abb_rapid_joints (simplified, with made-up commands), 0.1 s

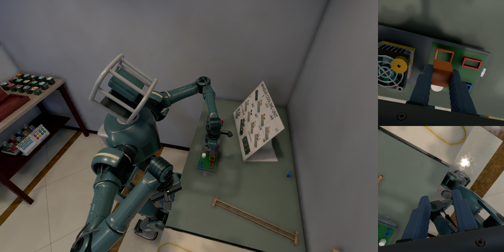R joints 114 70 -78 127 -61 112 111, 302 -279 274, 0 0 -100, -74 -67 1, 31. L joints 101 41 -102 113 -85 82 -108, 411 144 103, 0 0 -100, 2 -100 0, 24. Torso joints 293. Base. Camera 492 -600 1011, -20 69 -69, 97 26 -2
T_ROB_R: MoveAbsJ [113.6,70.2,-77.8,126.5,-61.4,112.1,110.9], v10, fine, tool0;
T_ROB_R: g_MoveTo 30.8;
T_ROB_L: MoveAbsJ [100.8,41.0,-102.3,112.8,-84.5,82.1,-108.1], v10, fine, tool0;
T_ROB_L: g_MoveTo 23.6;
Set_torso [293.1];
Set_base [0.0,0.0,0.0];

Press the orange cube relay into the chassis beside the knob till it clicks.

T_ROB_L: MoveAbsJ [97.9,40.1,-103.5,112.0,-87.2,79.8,-108.5], v200, fine, tool0;
T_ROB_L: g_MoveTo 0.5;
